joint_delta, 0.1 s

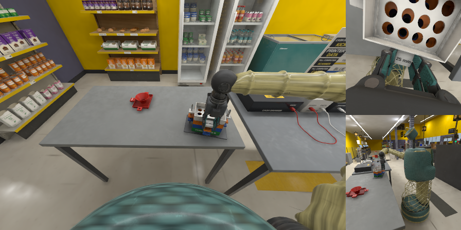R joints 116 58 74 135 104 85 -92, 510 -189 125, 0 0 -100, -23 -97 0, 39. Torso joints 516. Base. Head -1 45. Camera 132 -2 567, 71 -1 -71, -1 -100 0

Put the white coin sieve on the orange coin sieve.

R497500496503490495502490 B500500500 E501500
